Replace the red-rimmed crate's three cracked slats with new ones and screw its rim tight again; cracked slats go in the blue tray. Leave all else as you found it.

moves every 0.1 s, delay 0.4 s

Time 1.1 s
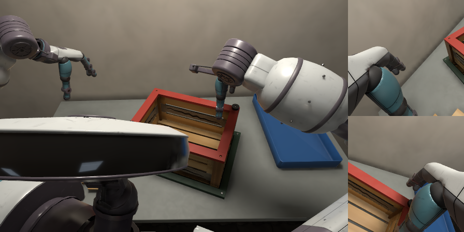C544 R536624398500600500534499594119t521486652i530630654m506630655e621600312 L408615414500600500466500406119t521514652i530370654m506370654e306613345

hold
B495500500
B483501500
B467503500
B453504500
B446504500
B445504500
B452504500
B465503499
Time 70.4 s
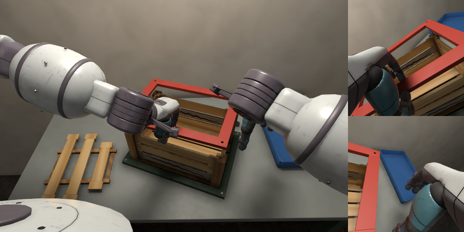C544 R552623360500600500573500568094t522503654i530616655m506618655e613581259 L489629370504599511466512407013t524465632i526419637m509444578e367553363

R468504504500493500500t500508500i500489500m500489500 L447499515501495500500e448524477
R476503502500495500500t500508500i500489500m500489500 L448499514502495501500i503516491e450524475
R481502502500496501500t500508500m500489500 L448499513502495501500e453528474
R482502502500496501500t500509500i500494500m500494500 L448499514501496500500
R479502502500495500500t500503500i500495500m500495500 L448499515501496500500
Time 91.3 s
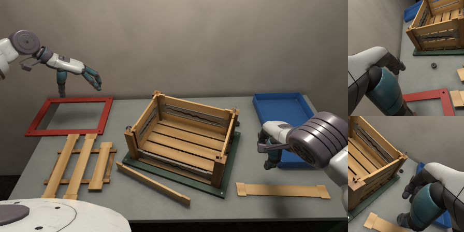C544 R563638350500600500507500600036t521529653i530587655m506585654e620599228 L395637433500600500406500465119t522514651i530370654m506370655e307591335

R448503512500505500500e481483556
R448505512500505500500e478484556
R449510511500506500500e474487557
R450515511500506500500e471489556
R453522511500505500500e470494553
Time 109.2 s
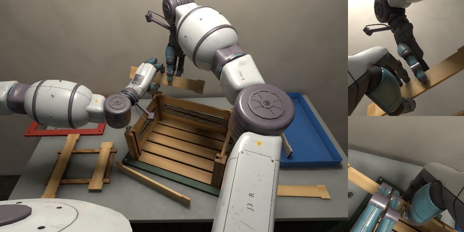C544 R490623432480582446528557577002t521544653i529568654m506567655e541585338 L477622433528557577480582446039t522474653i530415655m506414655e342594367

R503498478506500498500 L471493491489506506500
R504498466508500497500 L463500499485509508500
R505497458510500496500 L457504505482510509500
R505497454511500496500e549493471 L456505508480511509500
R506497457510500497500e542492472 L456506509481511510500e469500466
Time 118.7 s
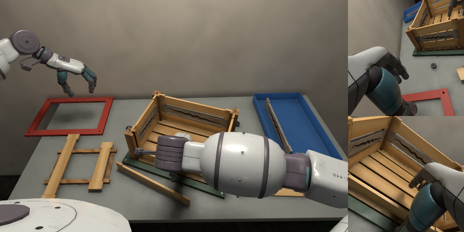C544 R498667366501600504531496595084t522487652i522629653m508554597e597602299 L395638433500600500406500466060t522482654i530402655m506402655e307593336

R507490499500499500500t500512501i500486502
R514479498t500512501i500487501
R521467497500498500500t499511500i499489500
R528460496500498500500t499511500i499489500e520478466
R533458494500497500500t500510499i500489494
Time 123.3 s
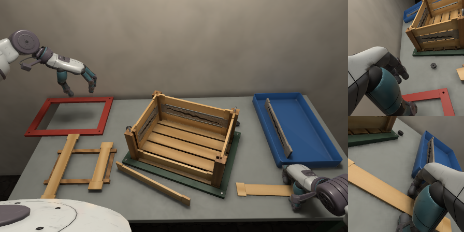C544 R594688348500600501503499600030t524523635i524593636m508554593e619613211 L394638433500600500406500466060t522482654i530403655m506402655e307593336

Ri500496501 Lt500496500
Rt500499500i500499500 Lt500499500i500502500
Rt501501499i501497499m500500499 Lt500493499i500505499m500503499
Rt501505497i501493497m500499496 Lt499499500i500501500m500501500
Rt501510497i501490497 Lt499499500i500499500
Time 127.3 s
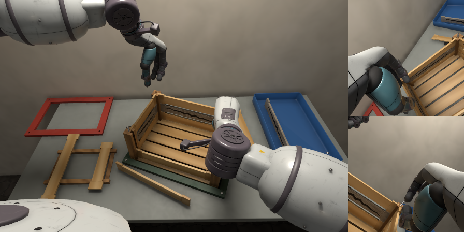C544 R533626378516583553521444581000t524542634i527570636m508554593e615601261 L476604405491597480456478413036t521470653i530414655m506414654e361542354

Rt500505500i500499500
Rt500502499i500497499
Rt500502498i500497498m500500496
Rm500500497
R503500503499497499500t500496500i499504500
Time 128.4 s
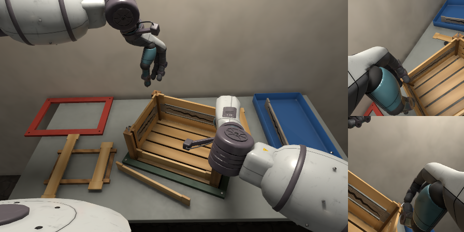C544 R534626379515584552516446582000t524544634i527570636m509554590e616601259 L476604405491597480456478413036t521470653i530414655m506414654e361542354

R518501521493476495500e498484498
R518499521494477496500e497481503
R517499520495479497500
R516499519494480497500
R516501520494480496500e494509527
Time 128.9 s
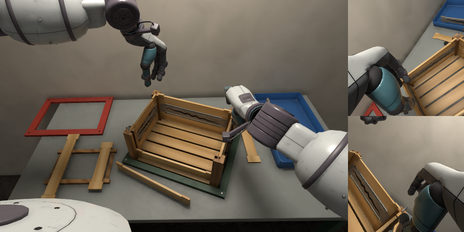C544 R543627388504590544478457588030t524523635i524593637m508554593e618598250 L476604405491597480456478413036t521470653i530414655m506414654e361542354

R516501520494479495500e492512533
R517502521493477495500e489509538
R516500522493476495500
R516501522493476495500
R516502522493477494500
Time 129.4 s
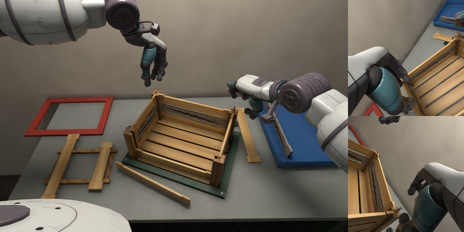C544 R552627398495594534443470577030t524523635i524593637m508554593e616594257 L476604405491597480456478413036t521470653i530414655m506414654e361542354

R516502522493477494500
R516503522493477494500e466492555
R516505522493477493500e461492554
R514509521493478493500e456494554
R513519519493480493500
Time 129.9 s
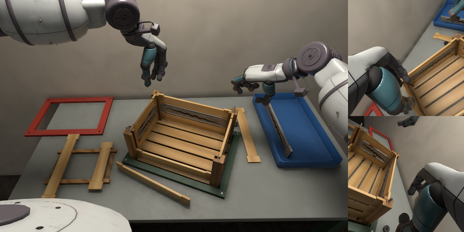C544 R560628407492597521417482552030t524523635i524593637m508554593e608598280 L476604405491597480456478413036t521470653i530414655m506414654e361542354

R511525517494483494500
R508539511495487495500
R504548507496492496500
R501553503498496496500e493520507
R499553500e503520498
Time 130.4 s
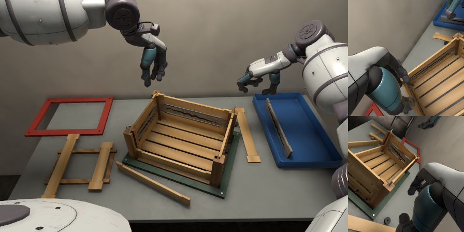C544 R569632418495600506401494512030t524523635i524593637m508554593e589597308 L476604405491597480456478413036t521470653i530414655m506414654e361542354

R499549499e504521498
R499543499e503521498
R499538499e502519499
R500532500e501515499
R500523500
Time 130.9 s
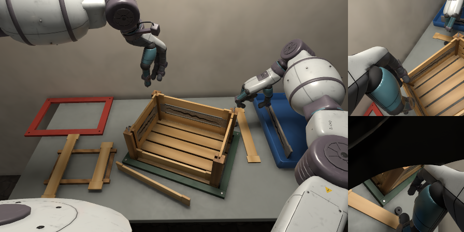C544 R571654421499600500400499498030t524523635i524593637m508554593e580607318 L476604405491597480456477413036t521470653i530414655m506414654e361542354

R500515500
hold
hold
hold
hold
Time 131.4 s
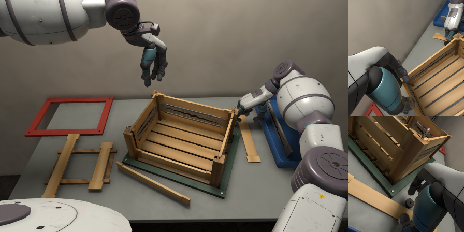C544 R570675421500600500400500498030t524523635i524593637m508554593e580616318 L476604405491597480456477413036t521470653i530414655m506414654e361542354

R500505498
R500509497
R500515496
R499518496
R499520497
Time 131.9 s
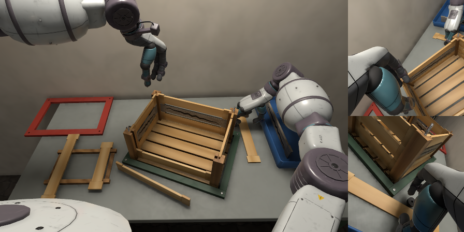C544 R570676421500600500400500499030t524523635i524593637m508554593e580616318 L476604405491597480456478413036t521470653i530414655m506414654e361542354

R500517499
R500514500
R500511500
R499506500
R500504500500500500500e499498501
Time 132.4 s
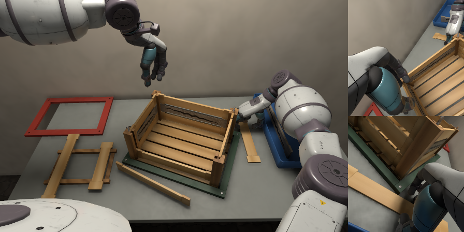C544 R570684420500600500400500499030t524523635i524593637m508554593e582621316 L476604405491597480456478413036t521470653i530414655m506414654e361542354

Ri500501501
Ri500502501
Rt500502498i500500499
Rt500505498i500496499
Rt500505499
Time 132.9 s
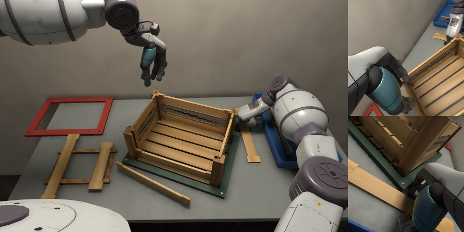C544 R570688420500600500400500499029t524523635i524592636m508554593e581622316 L476604405491597480456478413036t521470653i530414655m506414654e361542354

Ri500495500
Rt500504500i500496500
Ri500496501
Ri500496501
Rt500499500i500499500m500500499
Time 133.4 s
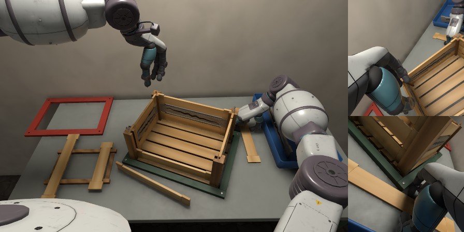C544 R570688420499600500400499499026t524526633i525591635m508554593e581622317 L476604405491597480456478413036t521470653i530414655m506414654e361542354

Rt501503498i501496498m500500497
Rt501508498i501492497m500499496
R501501500t501509497m500500496
R500498500t501510498i502490498m500500496
R500495500m500500496
R500492501m500500496
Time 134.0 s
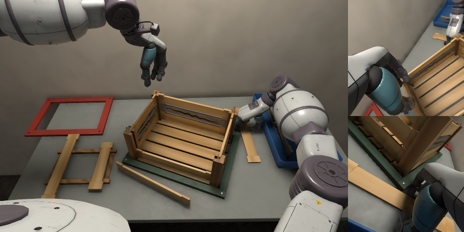C544 R570688420500600500400500499020t524529633i525586634m509554592e581622317 L476604405491597480456478413036t521470653i530414655m506414654e361542354

R500489500t501511497i501490497m500500496
R501484500m500500496
R502478500
R503474500t501511496m500500497
R503472500
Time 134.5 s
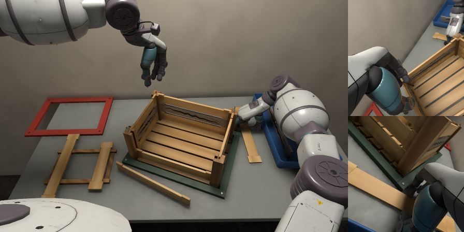C544 R570687420500600500400500499018t524530634i526585635m509554585e581621316 L476604405491597480456477413036t521470653i530414655m506414654e361542354

R503472500m500501498e501484500
R503474501e499484501
R502479501
R501486500
R501493500
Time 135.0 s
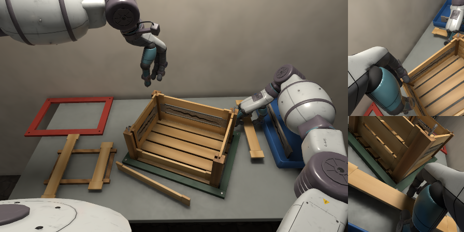C544 R571675420500600500400500499018t524530634i526585635m509554580e583617316 L476604405491597480456478413036t521470653i530414655m506414654e361542354

hold
hold
hold
R500493499
R501485497
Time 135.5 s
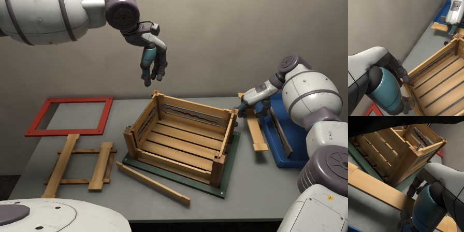C544 R572666420500600500400500499019t524530634i526585635m509555579e582611316 L476604405491597480456478413036t521470653i530414655m506414654e361542354

R503471495
R504462492e507481493
R504454492e506476492
R504453491e505478493
R504453492e502478496
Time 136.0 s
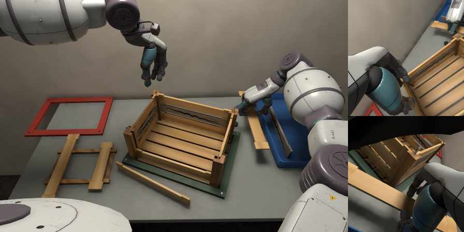C544 R572662419500600500400500499019t524530634i526585635m509555579e583610316 L476604405491597480456477413036t521470653i530414655m506414654e361542354

R504454492500501501500e503478494
R501455490500504501500e508478487
R498458488501508502500
R493467486502514504500
R489478486502519505500
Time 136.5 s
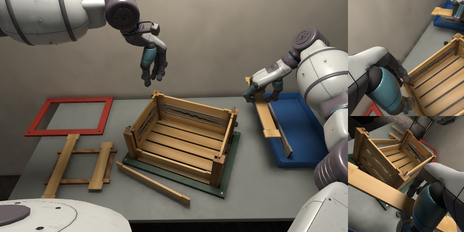C544 R574641415500600500400500499019t524530634i526585635m509555579e586599312 L476604405491597480456477413036t521470653i530414655m506414654e361542354

R486488486503522506500
R484492487504523506500e533502455
R484495486504523507500e530502455
R483495487504523507500e526502455
R483497487504523507500
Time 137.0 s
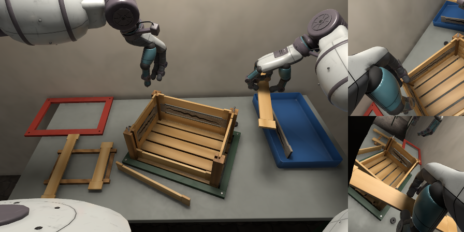C544 R571621408496600504402495521019t524530634i526585635m509555579e595592300 L476604405491597480456478413036t521470653i530414655m506414654e361542354

R483497487504523506500
R482498487505523506500
R480497488507523506500e515496460
R478498488509522507500e512493463
R476498489510521506500e510494466
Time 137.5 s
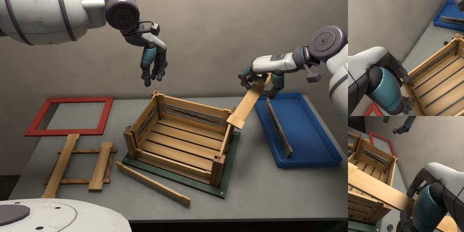C544 R563619403490599513418485555019t524530634i526585635m509555579e609593277 L476604405491597479456477413036t521470653i530414655m506414654e361542354

R476500490511519505500e507493472
R475500491511517505500
R476500492511515505500
R477501493511513504500
R477502494511512503500
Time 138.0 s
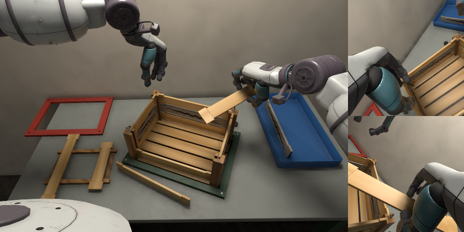C544 R552617398489595529448469580019t524530634i526585635m509555579e615590258 L476604405491597479456477413036t521470653i530414655m506414654e361542354

R476503495512512502500e503527507
R474502496513512502500
R473503496515513502500
R469503496518513501500
R465504496520514501500 L501500500
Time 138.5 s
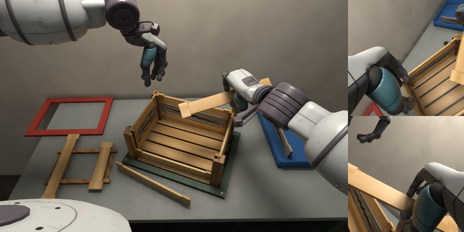C544 R539617395494586551474449582019t524530634i526585635m509555579e616590252 L476604405491597480456477413036t521470653i530414655m506414654e361542354

R463505497520514501500e484533547 L506501499500499500500
R463505498520514501500e479532553 L511502498
R463506498521514500500e472534558 L515503496499499500500e510506509
R464507499521514500500e465537561 L517503496499498500500e510511513
R463507500520514500500e458536562 L518503496499498499500e512506510
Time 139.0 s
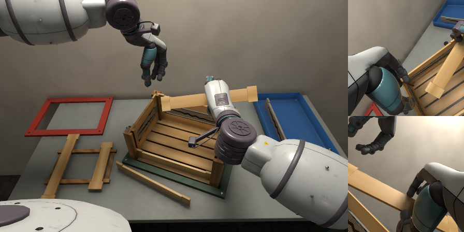C544 R523618394507567574494426567019t524530634i526585635m509555579e615607263 L476604405491597480456478413036t521470653i530414655m506414654e361542354

R466507500518513500500e456532556 L517502496499498499500e514500505
R473505499514511500500e463524543 L515502495e512502505
R483504499509508500500 L511501496500499500500e508504506
R492502500505504499500 L507501498e504503504
hold
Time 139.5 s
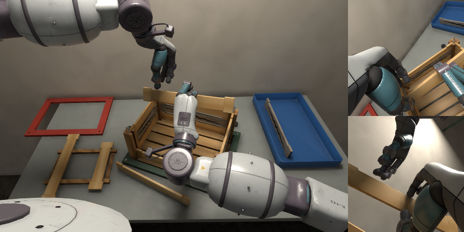C544 R505619394525537590507407536019t524530634i526585635m509555579e601624292 L484605403492597478459476412036t521470653i530414655m506414654e367544358

hold
hold
L499505498t500496500i500502500m500502500
L499511497t500494500i500505500m500505500
L499518495499500500500t500494500
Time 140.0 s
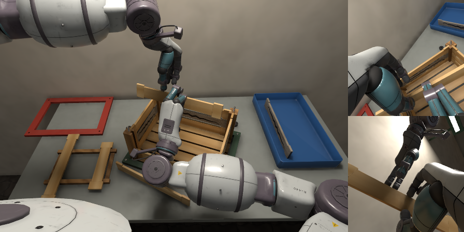C544 R499620394533526591509403524019t524530634i526585635m509555579e590631305 L488606402492597478460476411036t521470653i530414655m506414654e371545360

L499522494t500495500i500505500m500505500
L498521495t500495500i500505500m500505500
L498516496t500496500i500505500m500505500
Lt500495500i500505500m500505500
L500502499t500495500i500505500m500505500
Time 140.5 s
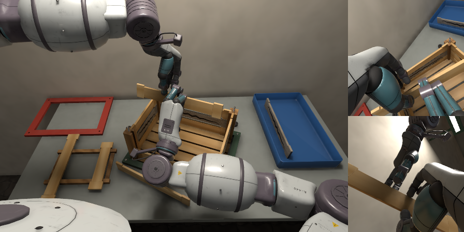C544 R499620394533526591509403524019t524530634i526585635m509555579e590631305 L488611400492597477460476412026t521465653i530418655m506418654e370546360

Lt500495500i500505500m500505500
Lt500495500i500505500m500505500
Lt500495500i500505500m500505500
Lt500495500i500505500m500505500
Lt500496499i500502499m500501499
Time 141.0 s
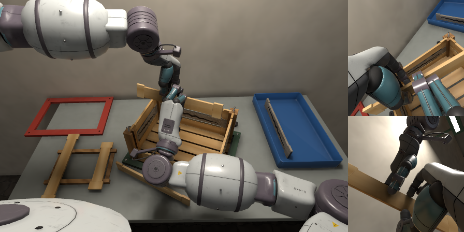C544 R499620394533526591509403524019t524530634i526585635m509555579e590631305 L488616399492597477460476412012t521458654i530426655m506426655e369547361

Lt501490496i499506497m500503498
Lt502483494i499510496m501504497
Lt502482493i499511496m501506497
Li500511496m501506497
hold
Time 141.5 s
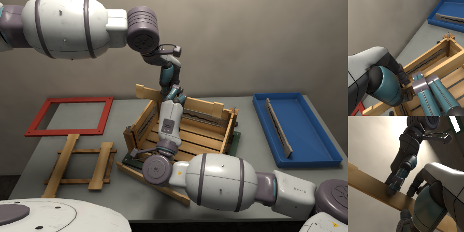C544 R499620394533526591509403524019t524530634i526585635m509555579e590631305 L488616399492597477460476412005t522455654i530429655m505430655e369547361

Rt500508498i501492497m500501499
Rt500503499i500497499m500500499 Li499511496
R500500499t500499500i500501500m500499500
Rm500499501
R499499498t500498500
R498498493i500502500
R496496487t500497500i499504500
R494494479t500494501i499507500m500500506e499498502
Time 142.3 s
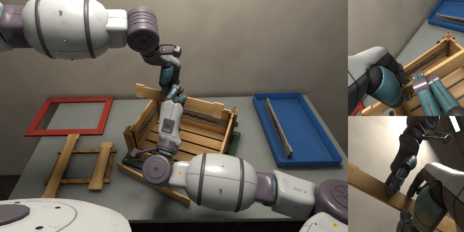C544 R499620394533526591509403524019t524530634i525585635m509555579e590631305 L488616399492597477460476412003t522453653i530430655m506430654e369547361

R494492473498500501500t498492506i498509505m500499509e500496502
R502493477495499501500t498492510i498508509m500499509e507494494
R513495485492498501500t496495508i498506508m500500507e517492483
R529498496488496502500t499497503m500501505e529486466
R541499505483495503500t500499501e540480451
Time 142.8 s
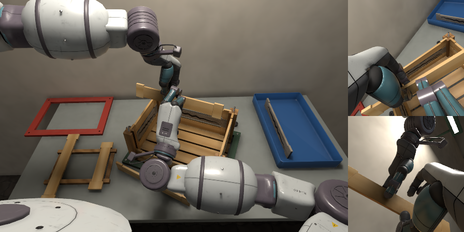C544 R498618390533526591509403524023t524527634i525588635m509555580e590631306 L488616399492597477460476412003t522453653i530430655m506430654e369547361

R551501510479494504500e544474439
R555502511478493504500t501500500e542472432 L500500499
R557502511477493504500e535471432 L499500496501500499500
R557501512476493505500e528471436 L498500491502499499500e495500498
R557501512477492505500e521475443 L496502482504498499500
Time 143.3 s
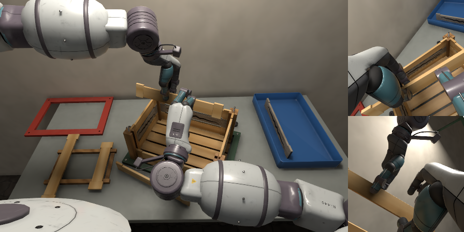C544 R507617382528543586510410541038t521518643i522598645m509554592e601625293 L488616399492597477460476412003t522453653i530430655m506430654e369547361

R557502512478492505500e514478453 L495504475506499499500
R557502512479492504500e510481462 L496503472507499499500
R557502511481492503500e507484470 L497502474506499498500
R558505510483491502500 L497503481504499499500
R557506510485491501500 L497503486503499499500
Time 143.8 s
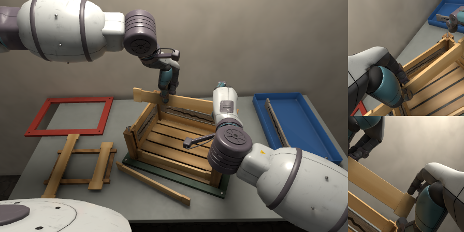C544 R535620387514576564510435575038t523518643i522598645m509554593e616611261 L487617395494598480461479410002t523453653i530429655m506431654e367547360

R556507509487491501500 L497502483504499499500
R555509507488490500500 L496503478505498499500t500484494i500513495
R555510505490489499500e500498499 L496502477505498499500
R555510504492489498500e500500501 L497502480504499500500
R555511505493489498500e499502506 L498503485503500500500
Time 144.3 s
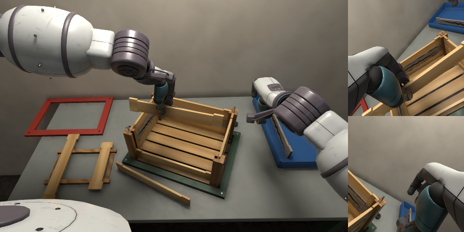C544 R564623390503593537499463593038t523518643i522598645m509554593e619605247 L485618384497599490462489408003t522453653i530429655m506431654e362543355

R555512505493489498500e498503512 L499506489503500500500
R555511505493488498500e497502515 L499511491502499499500
R554512504493488497500e495502521 L499517492501499499500e501511509
R554511505493489497500e494501527 L499516496e500517514
R553510506493489497500e491499531 L499512499e500515512
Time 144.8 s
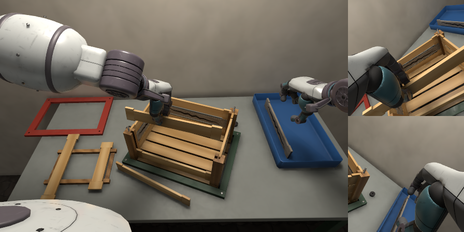C544 R593628391498598520481480596038t523518643i522598645m509554593e619605246 L483620374498600498464498407003t522453653i530430654m506431654e361540352

R550512504493489498500e490499534 L499507500e500510507
R544510503494491498500 L500502500
R533506502495494497500
R520503502497496497500
R509501501498498498500
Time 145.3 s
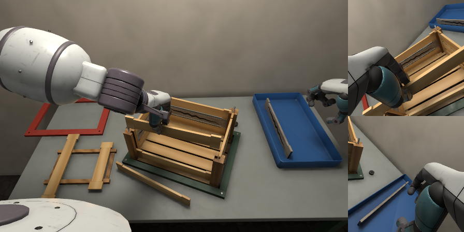C544 R619633392498600508462491592038t523518643i522598645m509554593e617606258 L482626371500600501465501406003t522453653i530430654m506431654e361544355

hold
hold
hold
L501500500502502501500
L501501500504503501500m500504499
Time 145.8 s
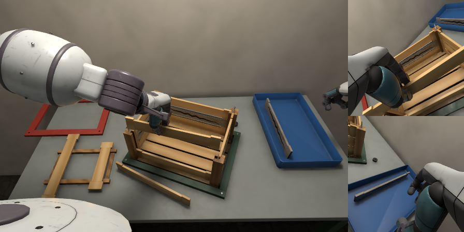C544 R636638392499600500450500587038t523518643i522598645m509554593e613605270 L482627371500600500465500406003t522453653i530430654m506431654e361545356

L501501500505504501500
L500501500505503500500
L500505500503502501500
L499510499
L499513499500501501500
